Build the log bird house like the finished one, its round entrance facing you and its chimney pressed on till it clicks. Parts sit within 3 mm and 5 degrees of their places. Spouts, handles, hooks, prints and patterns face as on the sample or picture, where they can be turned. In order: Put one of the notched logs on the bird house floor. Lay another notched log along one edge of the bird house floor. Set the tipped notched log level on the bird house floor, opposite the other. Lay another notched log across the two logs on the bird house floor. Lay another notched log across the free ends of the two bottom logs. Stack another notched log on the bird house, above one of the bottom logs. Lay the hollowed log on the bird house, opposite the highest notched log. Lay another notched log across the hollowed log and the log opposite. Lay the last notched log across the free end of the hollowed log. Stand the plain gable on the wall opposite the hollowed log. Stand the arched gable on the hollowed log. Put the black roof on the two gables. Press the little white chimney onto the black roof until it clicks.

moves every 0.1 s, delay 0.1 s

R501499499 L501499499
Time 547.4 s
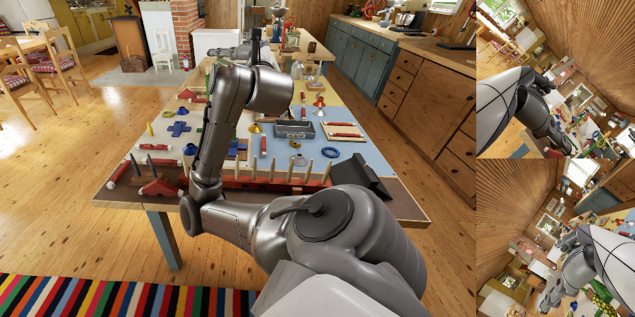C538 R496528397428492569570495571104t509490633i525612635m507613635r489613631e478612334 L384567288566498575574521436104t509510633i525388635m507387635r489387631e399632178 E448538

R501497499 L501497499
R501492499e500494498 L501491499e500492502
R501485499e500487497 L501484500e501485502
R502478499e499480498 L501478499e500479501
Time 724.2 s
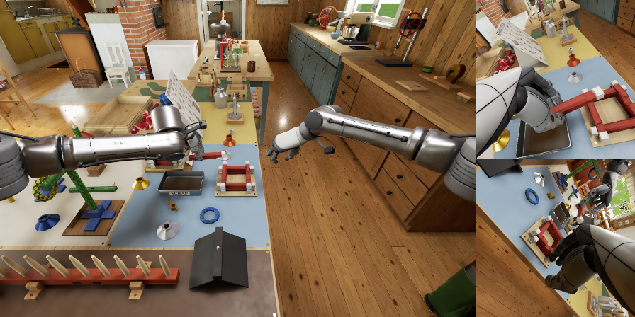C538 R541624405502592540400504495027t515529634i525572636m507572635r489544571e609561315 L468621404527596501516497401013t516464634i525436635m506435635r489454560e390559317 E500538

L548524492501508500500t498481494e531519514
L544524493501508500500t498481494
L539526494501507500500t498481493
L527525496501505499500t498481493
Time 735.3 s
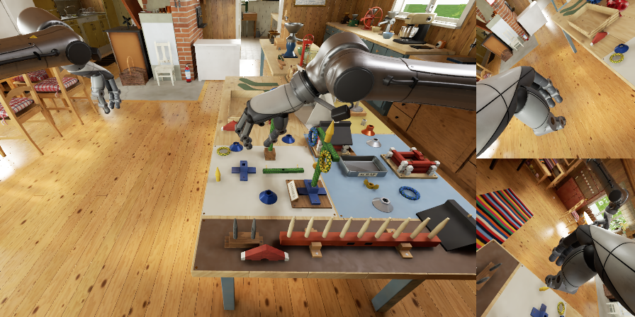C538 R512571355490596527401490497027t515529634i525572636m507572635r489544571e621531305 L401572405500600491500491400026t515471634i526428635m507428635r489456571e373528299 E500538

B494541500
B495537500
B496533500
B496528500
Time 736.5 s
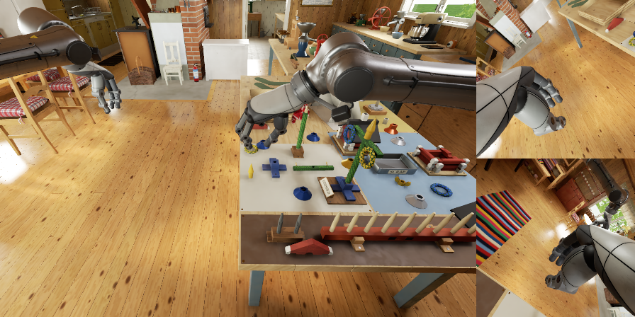C538 R512571355490596527401490497027t515529634i525572636m507572635r489544571e620531304 L401572405500600491500491400026t515471634i526428635m507428635r489456571e373528299 E500538

B500517478
B501522472
B501527465
B501531459
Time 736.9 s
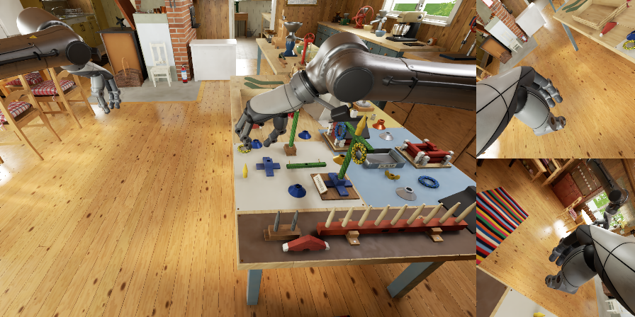C538 R512571355490596527401490497027t515529634i525572636m507572635r489544571e620531305 L401571405500600491500491400026t515471634i526428635m507428635r489456571e373528299 E500538

B501535453
B502539448
B503544442
R499499499 B503547438
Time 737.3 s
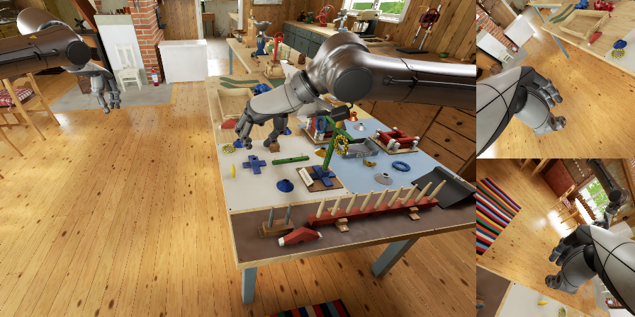C538 R512571355490596527401490497027t515529634i525572636m507572635r489544571e620531305 L401571405500600491500491400026t515471634i526428635m507428635r489456571e372528299 E500538

B503550434
B503554429
B504556426
B504558423
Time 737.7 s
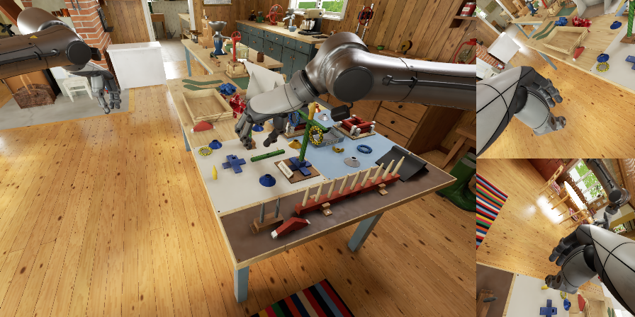C538 R512571355490596527401490497027t515529634i525572636m507572635r489544571e620531305 L401572405500600491500491400026t515471634i526428635m507428635r489456571e373528299 E500538

B504560421
B504561419
B505562418
B505563417
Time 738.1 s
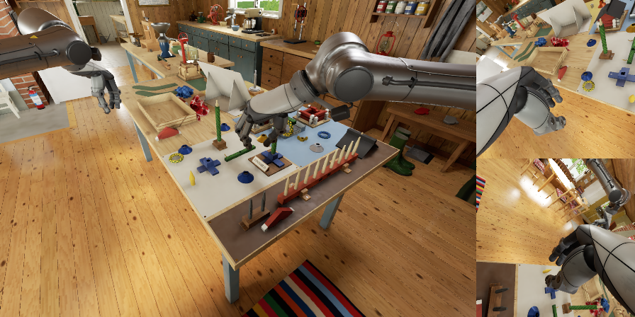C538 R512571355490596527401490497027t515529634i525572636m507572635r489544571e620531305 L401572405500600491500491400026t515471634i526428635m507428635r489456571e373528300 E500538

B505563417
B505563417
B505562418
B504561419
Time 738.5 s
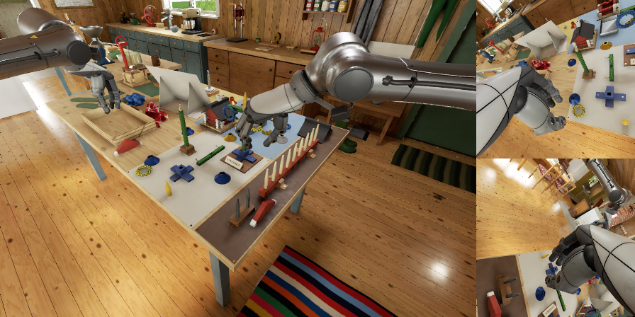C538 R512571355490596527401490497027t515529634i525572636m507572635r489544571e620531305 L401572405500600491500491400026t515471634i526428635m507428635r489456571e373528300 E500538

B504559422
B504557424
B504555427
B503553431
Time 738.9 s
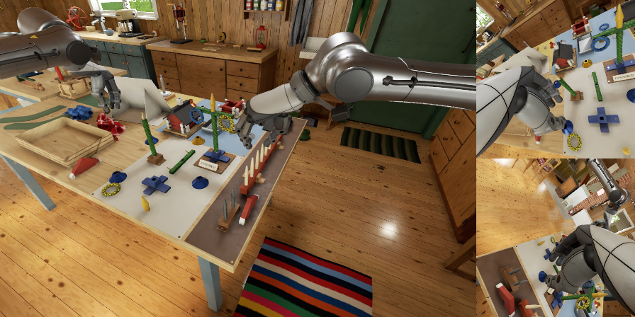C538 R512571355490596527401490497027t515529634i525572636m507572635r489544571e620531305 L401572405500600491500491400026t515471634i526428635m507428635r489456571e373528300 E500538

B503549436
B503546440
B502542445
B501538449
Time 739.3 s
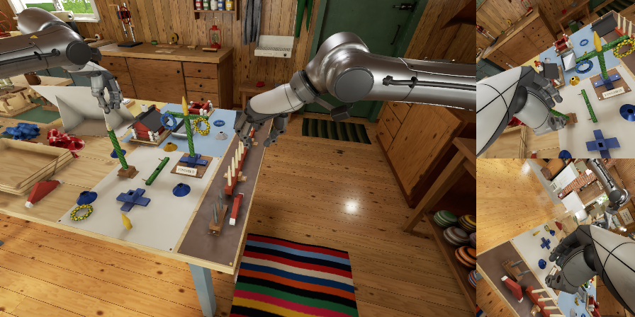C538 R512571355490596527401490497027t515529634i525572636m507572635r489544571e620531305 L401572405500600491500491400026t515471634i526428635m507428635r489456571e373528300 E500538

B501533455
B501529462
B501524468
B501519474
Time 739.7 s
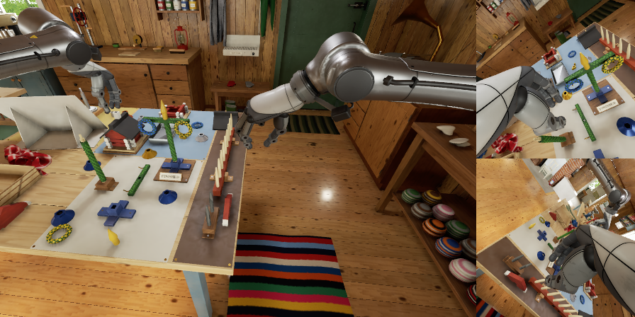C538 R512571355490596527401490497027t515529634i525572636m507572635r489544571e620531304 L401572405500600491500491400026t515471634i526428635m507428635r489456571e373528299 E500538

B501515481
B500510488
hold
B500503499
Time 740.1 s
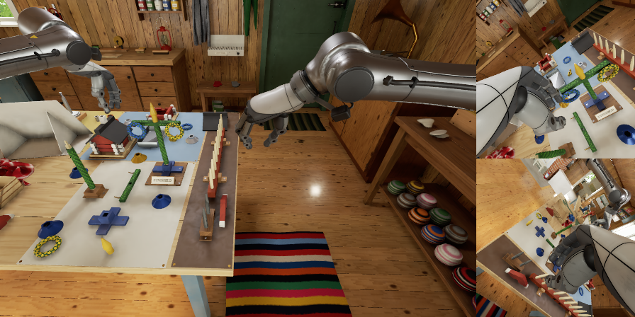C538 R512571354490596527401490497027t515529634i525572636m507572635r489544571e620530304 L401572405500600491500491400026t515471634i526428635m507428635r489456571e373528299 E500538

B500507500
B500513500
B501518500
B501524500
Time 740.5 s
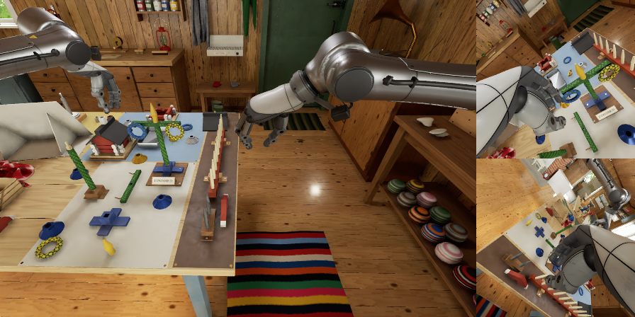C538 R511571355489596527401490497027t515529634i525572636m507572635r489544571e619530304 L401571405500600491500491400026t515471634i526428635m507428635r489456571e372528299 E500538

B501531500
B502536499
B502540499
B502545500
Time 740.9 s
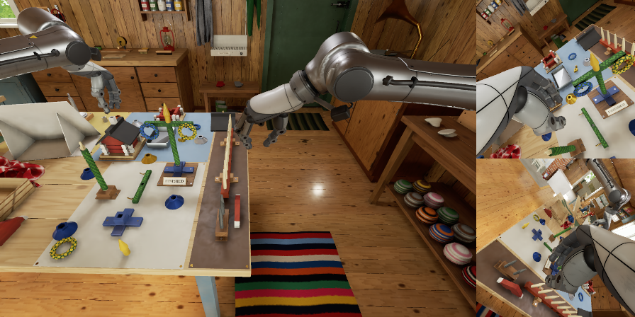C538 R512571355490596527401490497027t515529634i525572636m507572635r489544571e619530305 L401571405500600491500491400026t515471634i526428635m507428635r489456571e372528299 E500538

B502550500
B502554500
B502557500
B502560500
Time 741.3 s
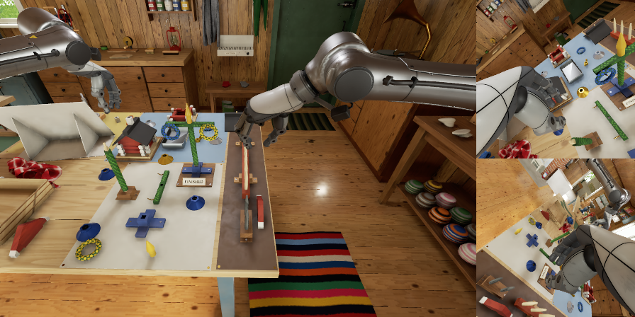C538 R512571355490596527401490497027t515529634i525572636m507572635r489544571e619530304 L401571405500600491500491400026t515471634i526428635m507428635r489456571e372528299 E500538

B503563499
B503566499
B503568500
B502569500
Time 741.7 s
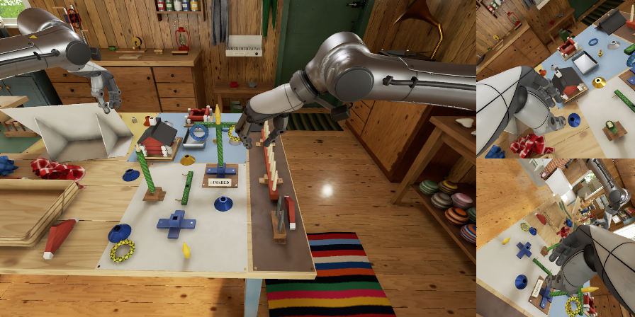C538 R512571355490596527401490497027t515529634i525572636m507572635r489544571e620530304 L401571405500600491500491400026t515471634i526428635m507428635r489456571e372528299 E500538

B503571500
B503571500
B503570499
B503570499
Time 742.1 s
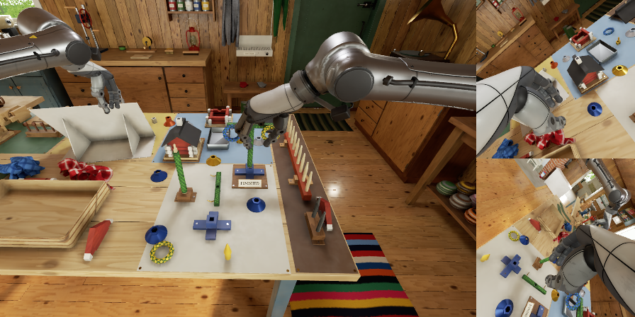C538 R512571355490596527401490497027t515529634i525572636m507572635r489544571e620530305 L401571405500600491500491400026t515471634i526428635m507428635r489456571e373528299 E500538

B503569500
B502568500
B502566499
B503564499
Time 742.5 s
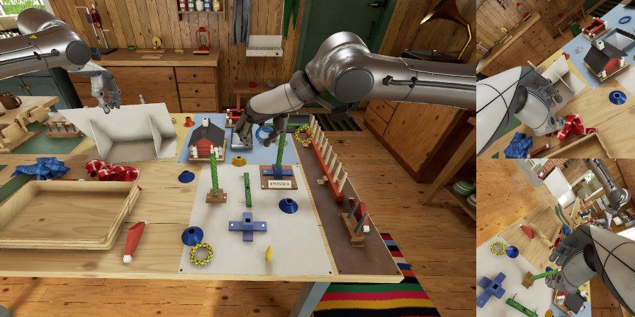C538 R512571354490596527401490497027t515529634i525572636m507572635r489544571e620530304 L401572405500600491500491400026t515471634i526428635m507428635r489456571e373528299 E500538

B503561500
B502557500
B502553500
B502549500
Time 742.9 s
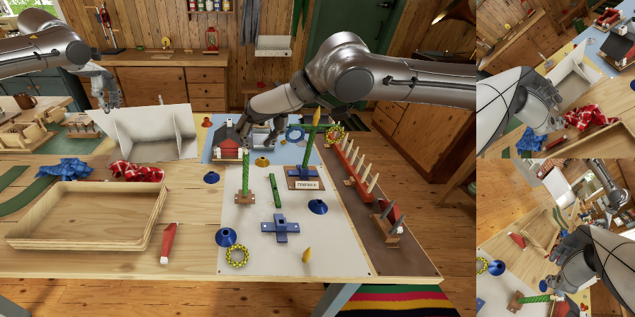C538 R512571355490596527401490497027t515529634i525572636m507572635r489544571e621530304 L401572405500600491500491400026t515471634i526428635m507428635r489456571e373528299 E500538

B502545500
B501540500
B501535500
B501530499
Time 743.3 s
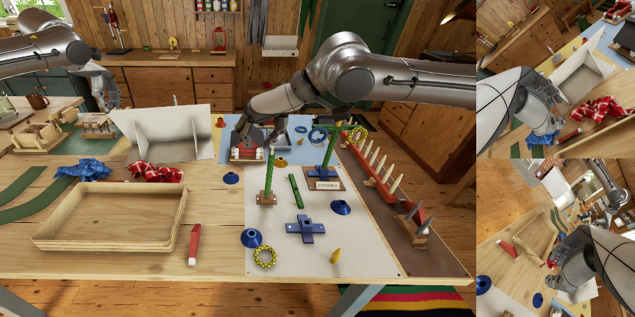C538 R512571354490596527401490497027t515529634i525572636m507572635r489544571e621530304 L401572405500600491500491400026t515471634i526428635m507428635r489456571e373528299 E500538

B501525499
B501519500
B501513500
B501507500
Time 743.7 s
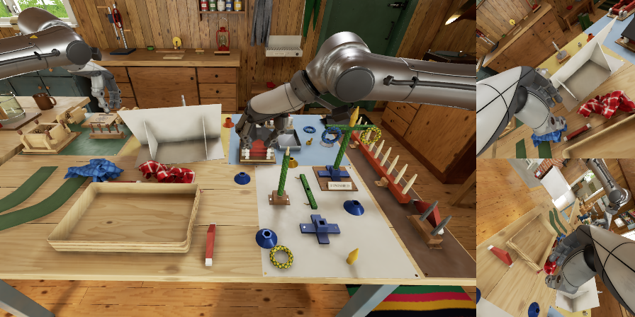C538 R512571355490596527401490497027t515529634i525572636m507572635r489544571e621530304 L401572405500600491500491400026t515471634i526428635m507428635r489456571e374528299 E500538

hold
hold
hold
hold
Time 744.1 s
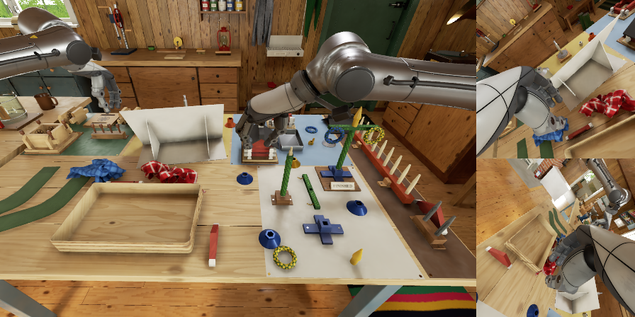C538 R512571354490596527401490497027t515529634i525572636m507572635r489544571e620530304 L401572405500600491500491400026t515471634i526428635m507428635r489456571e373528299 E500538

hold
hold
hold
hold
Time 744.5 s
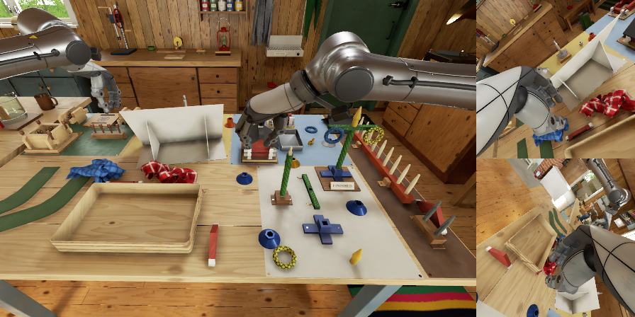C538 R512571355490596527401490497027t515529634i525572636m507572635r489544571e620530304 L401572405500600491500491400026t515471634i526428635m507428635r489456571e373528299 E500538

R497508497500500501500 L498508499
R491519494499500501500 L495520500499500500500
R485531493498500502500 L491533501
R481539492498501503500 L489542502499500500500
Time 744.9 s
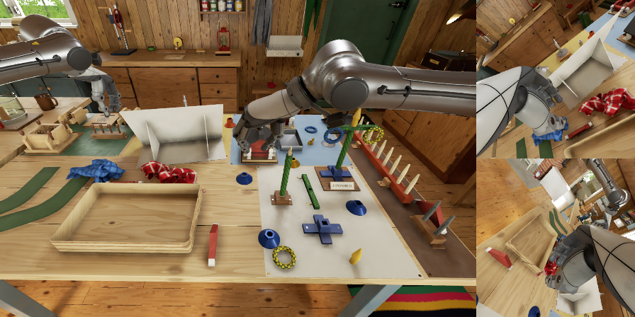C538 R510575354489596526401489497027t515529634i525572636m507572635r489544571e619533306 L399576406500600491500491400026t515471634i526428635m507428635r489456571e372530300 E500538

R479543490497501503500 L488546502498500500500
R479544489497500503500 L487546502e502520507
R479544489498500504500 L487547501499500500500e503519508
R479544489498501504500 L488546501499499500500
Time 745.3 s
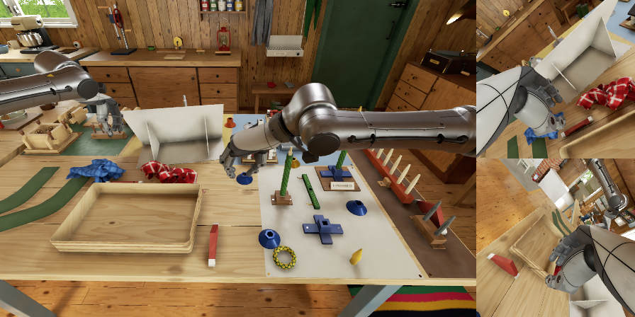C538 R500594350486597522401486498027t515529634i525572636m507572635r489544571e615545311 L394596407500599488500488401026t515471634i526428635m507428635r489456571e372538301 E500538

R479544490497501503500 L488547502498499501500
R479544490498501503500 L487547502
R479544490498500504500 L487547502499500500500
R480543490498500504500 L488546501499500500500
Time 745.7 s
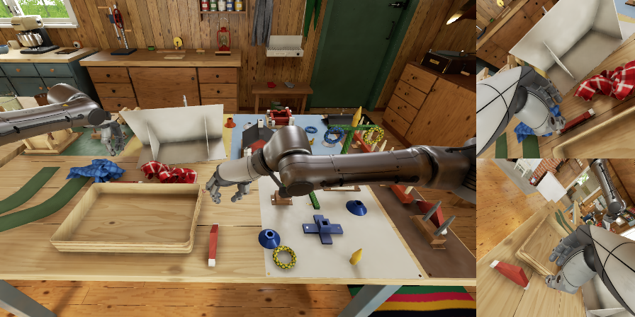C538 R490614346481597518402481500027t515529634i525572636m507572635r489544571e609564315 L388617408500599485500485401026t515471634i526428635m507428635r489456571e373548303 E500538

R482542490498501503500 L490544501499500500500
R485539492498501503500 L492540501499500501500e515524512
R491530495 L495530500e513518511
R497520497 L499518499
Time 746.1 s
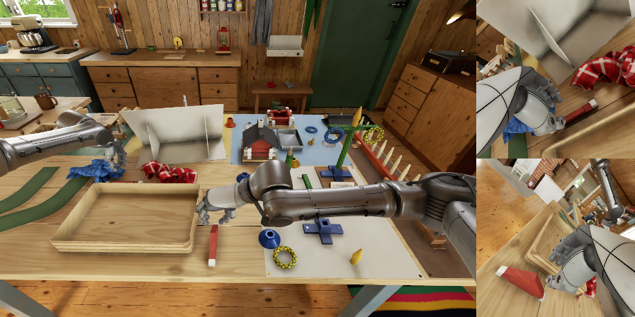C538 R482632342477596514403476502027t515529634i525572636m507572635r489544571e603582314 L383638409500598482500482402026t515471634i526428635m507428635r489456571e377560307 E500538

R500510497 L501508498
R501502498
hold
L501498499500500500500
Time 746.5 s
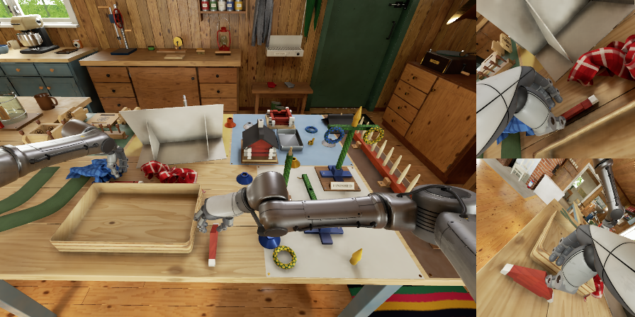C538 R481638341476596514403476502027t515529634i525572636m507572635r489544571e601587313 L382643409500598483500483402026t515471634i526428635m507428635r489456571e378562308 E500538

hold
hold
hold
hold
L501498498
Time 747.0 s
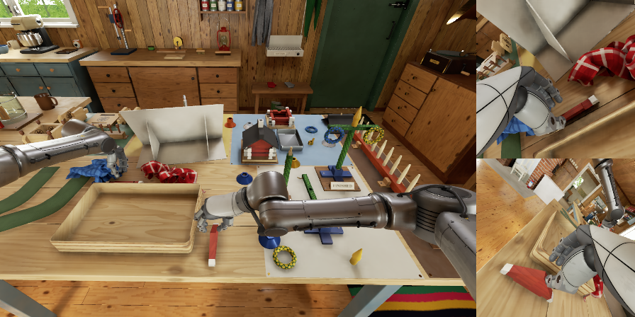C538 R481638342476596515403476502027t515529634i525572636m507572635r489544571e602587313 L382643409500598483500483402026t515471634i526428635m507428635r489456571e379563308 E500538

hold
L501498498
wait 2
R501506499 L501505498
R501513499 L501513498
R500516499 L502516499
R500515500 L502515499
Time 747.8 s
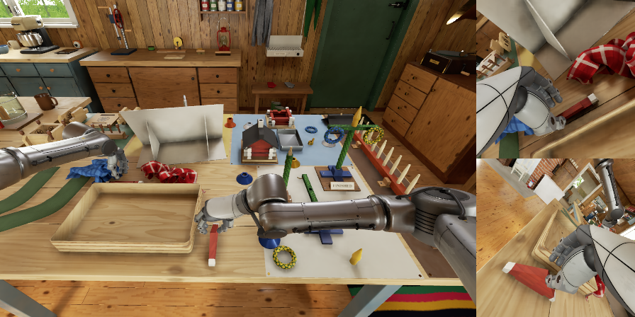C538 R481641342476596514403476502027t515529634i525572636m507572635r489544571e601589312 L382646409500598483500483402026t515471634i526428635m507428635r489456571e379564308 E500538

R501514499 L501515498
R501514498 L501515498
R501513498 L501513498
R501511499 L501510499
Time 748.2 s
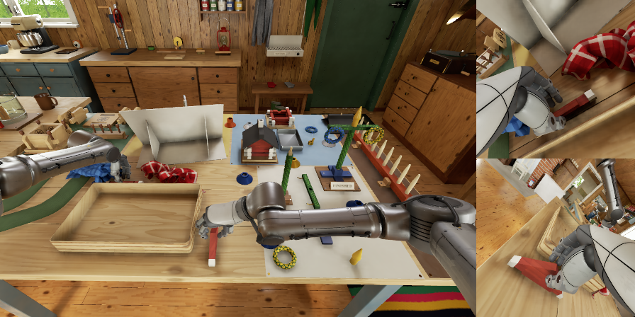C538 R481648342476596514403476502027t515529634i525572636m507572635r489544571e600593311 L382653409500598482500482402026t515471634i526428635m507428635r489456571e381569309 E500538

R501506499 L501505501503500502500
L502501502505500505500
L502499502506500507500
L503498502507501507500
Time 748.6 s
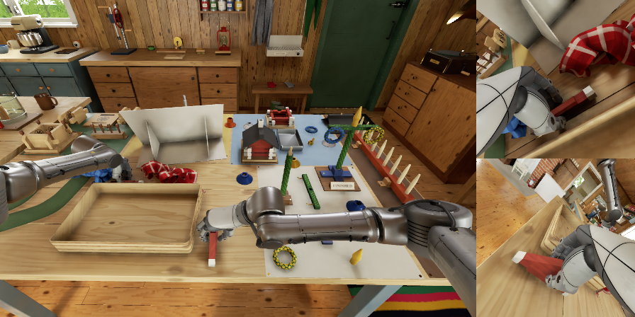C538 R481651342476596514403476502027t515529634i525572636m507572635r489544571e600595310 L382657410497599486501486401027t515471634i526428635m507428635r489456571e382571309 E500538

L503499501507501506500e498500499
L502499500506500505500
L502499499503500503500
hold
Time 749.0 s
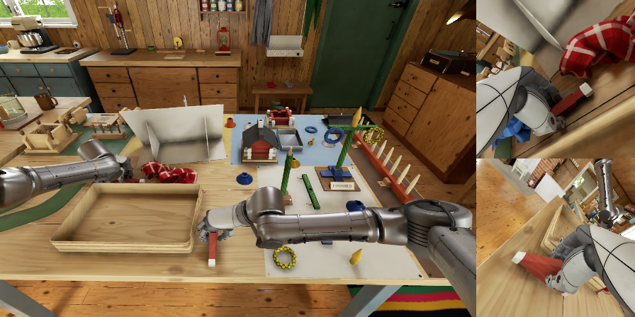C538 R481651342476596515403476502027t515529634i525572636m507572635r489544571e600595310 L382657412487599496501496400027t515471634i526428635m507428635r489456571e379571307 E500538

hold
Rt500502500i500497500m500499500 Lt500499500i500501500m500501500
Rt501505500i500494499m500495500 Lt501496500i500505500m500504500
Ri500494499
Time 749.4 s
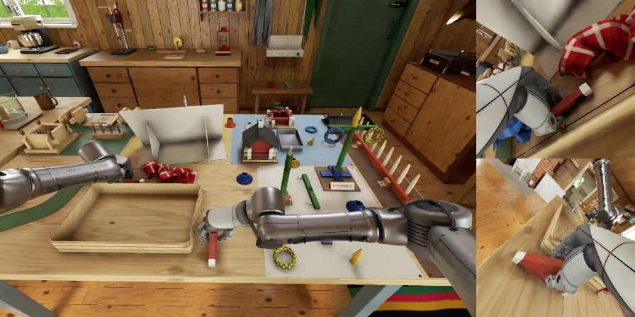C538 R481651342476596515403476502025t515530634i525570636m507572635r489544571e600595310 L383657412486599496501496400026t515470634i526429635m507428635r489456571e379571307 E500538

Rt501504500i500494500m500495500 Li499505500m500504500
Rt501504500m500495500 Lt500501500i499501500m500499500
Rt500499500i500501500m500495500 Lt501492498i499504499m500503499r500500499
Rt500504499i500497499m500499499 Lt501483495i499507497m500506497r500500497
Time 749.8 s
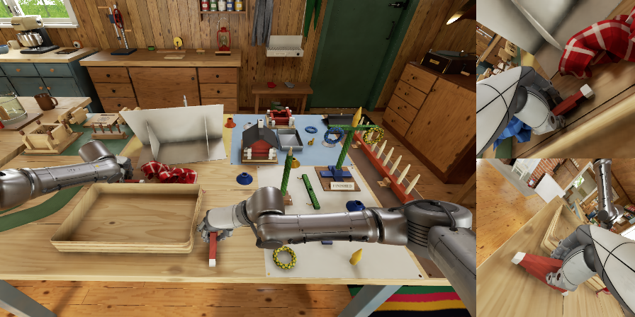C538 R481651342476596515403476502016t516533635i526565636m507566636r489544571e600595310 L383657412486599496501496400022t515470634i526432636m507431635r489456571e379571307 E500538

Rt501512497i499494498m499496498r500500498 Lt502478493i499510496m500509496
Rt502521493i499490497m499493496r500500497 Lt502480494r500500497
Rt502522492i498489496m499491496r500500497 Lt501481494i498510497m499509497r500500497
Rt502521493i498488496m500490496r500500497 Lt501481494r500500497
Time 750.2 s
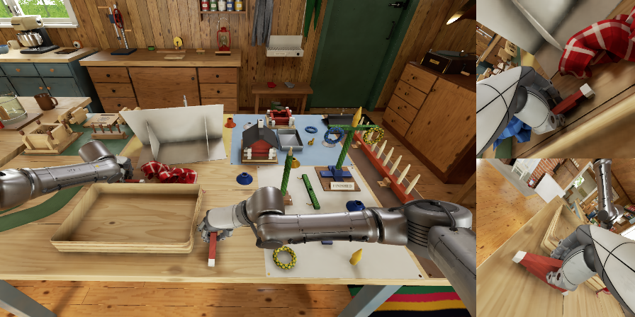C538 R481651342476596514403476502013t516535634i526564635m507565635r489544569e600595310 L383657412486599496501496400018t516467634i526433635m507432634r489456567e379571307 E500538

Rt502520493r500500497 Lt501481494r500500497
Rt502520493r500500497 Lt501481494r500499497
Rt502521493m499491496r500500497 Lt501481494r500499497
Rt502521493i498489496r500501497 Lt501481494r500499497
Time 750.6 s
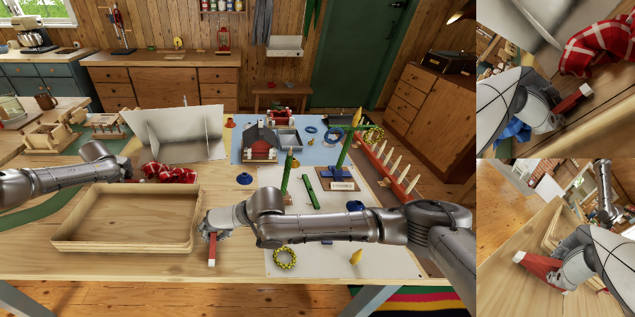C538 R481651342476596514403476502013t516535634i526564635m507565635r489544565e600595310 L383657412486599496501496400018t516467634i525432635m506432635r489455563e379571307 E500538

Rt501516495i498492497m499493497r500500498 Lt501485496i499508498m500506498
Rt500505498i499497499m500498499r500500501 Lt500495499i500503499m500502499r500500501
Rt500499500i500501500m501500500 Lt500501500i500499500m500499500
Rm501501500r500500502
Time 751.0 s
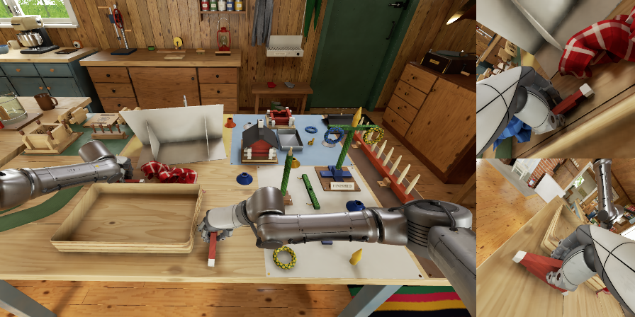C538 R481651342476596515403476502015t516534634i525564635m507565635r489544564e600595310 L383657412486599496501496400020t516468634i525432635m507432635r489455562e379571307 E500538

Ri500501500m500501500 Li500499500m500499500
Rt500500499i500501500m500501500 Lt500501500i500499500m500499500
Rt500498500i500503500m500503500 Lt500502500i500498500m500498500
Rt499494500i500507500m500506500r500500502
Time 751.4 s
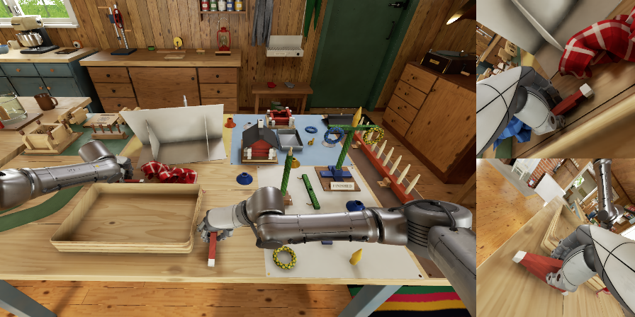C538 R481651342476596515403476502018t516533634i526566636m507567635r489544565e600595310 L383657412486599496501496400023t515469634i525430635m507430635r489455563e379571307 E500538

Rr500499504 Li500498500m500498500r500501502
Rt500498500i500504500r500499504 Lt500501500i500498500r500501505
Rr500500503 L501498499501500500500r500501506
Rt500501500r500500502 L500499499501500497500t500501500m500499500r500501505
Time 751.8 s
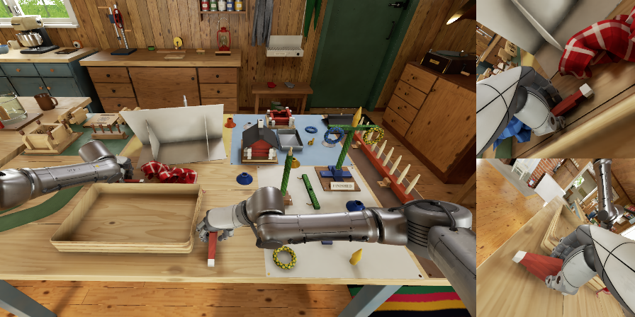C538 R481651342476596515403476502028t515528634i526573636m507573635r489543569e600595310 L383657412487599496501496400027t515471634i525428635m507428635r489456566e379571307 E500538

Rm499500500 L499499498501500493500r500500503
Rr500500501 L499499498502500491500r500500502
L499499499502500492500
L500499499501500495500
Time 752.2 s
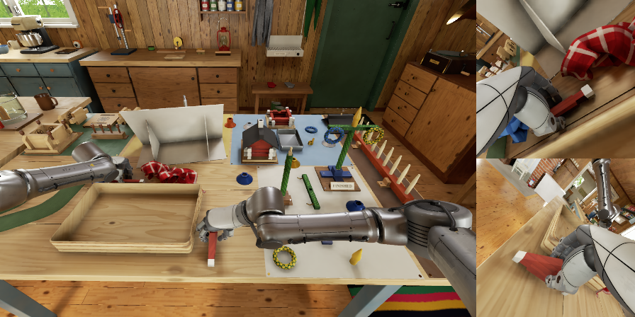C538 R481651342476596515403476502028t515529634i526573636m507573635r489543571e600595310 L382658412497600498501498400028t515471634i525427635m507427635r489456571e378572306 E500538

hold
hold
Lt500499500i500501500m500501500
Lt501496500i500505500m500504500
hold
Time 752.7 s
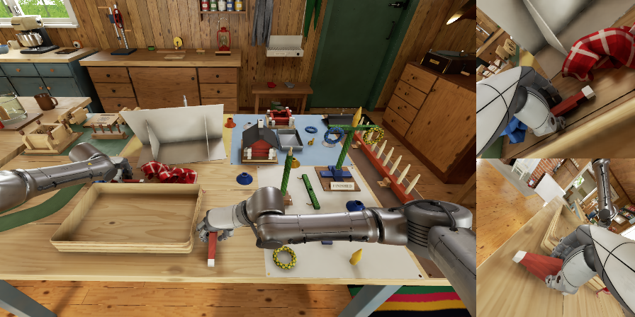C538 R481651342476596515403476502028t515529634i526573636m506573635r489543571e600595310 L382658412500600499501499400027t515471634i525428635m507427635r489456571e378572305 E500538

Lt501496500i500505500m500504500
Lt500502500m500504500
Lt500501500i500501500m501500500
Lt501492498i500504499m500502499r500500499
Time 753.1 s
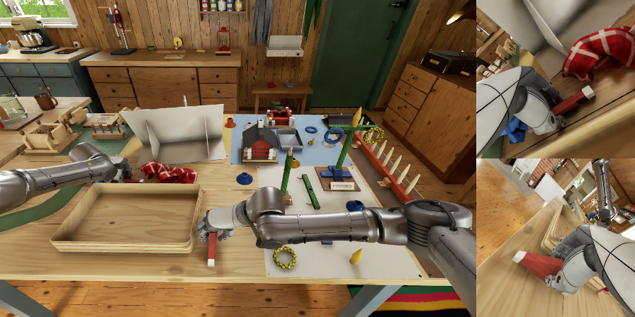C538 R481651342476596515403476502028t515529634i526573636m506573635r489543571e600595310 L382658412500600499501499400022t515470634i525432636m507432635r489456571e378572305 E500538

Lt502482495i499507497m500505497r500500497
Lt502478493i498510496m499509496
Lt502481494m499509496r500500497
Lt501481495i498511497m499509497r500500497
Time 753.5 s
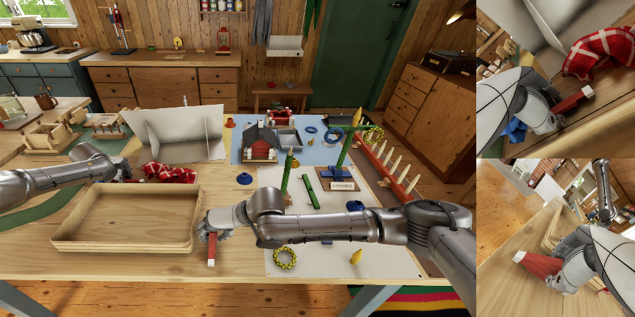C538 R481651342476596515403476502028t515529634i526573636m506573635r489543571e600595310 L382658412500600498501498400018t516467633i525433635m507432635r489456568e378572305 E500538

Lt501481495i499511497r500500497
Lt501481494r500500497
R501497499 Lt501481493m500509496r500499497
R501488499 Lt501481493r500499497
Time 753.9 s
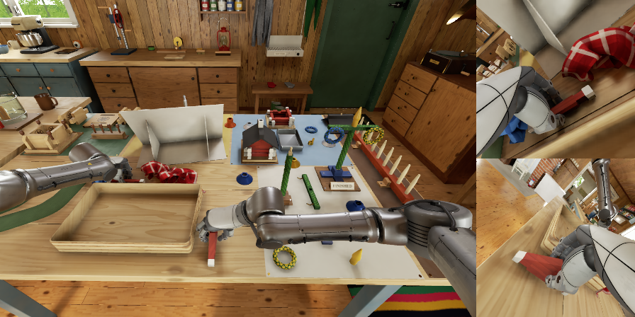C538 R481651342476596514403476502028t515529634i526573636m506573635r489543571e600595310 L382658412500600498501498400018t516467634i526433635m506432635r489456564e378572305 E500538

R502477500499501501500 Lt501481494r500499497
R505468502496504502500 Lt501481494r500499498
R509464503493507504500 L501496498t501481494
R511471505491509506500 L502487498t501481494r500498499
